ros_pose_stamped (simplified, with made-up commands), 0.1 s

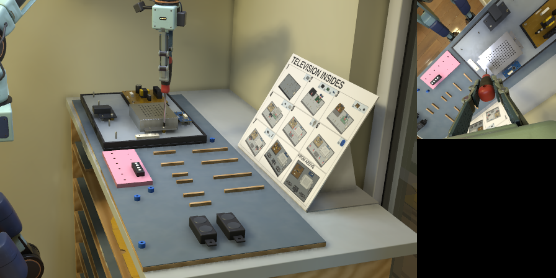R 508 -31 210, 0 0 -100, 45 89 1, 30. Base. Camera 60 -1646 644, 32 88 -35, 95 -32 4
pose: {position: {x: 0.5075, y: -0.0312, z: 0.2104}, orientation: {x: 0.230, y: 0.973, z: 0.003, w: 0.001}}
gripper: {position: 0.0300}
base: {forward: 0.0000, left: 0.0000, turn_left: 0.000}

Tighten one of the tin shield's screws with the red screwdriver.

pose: {position: {x: 0.5075, y: -0.0312, z: 0.2134}, orientation: {x: 0.205, y: 0.979, z: 0.003, w: 0.001}}
gripper: {position: 0.0163}
base: {forward: 0.0000, left: 0.0001, turn_left: 0.000}
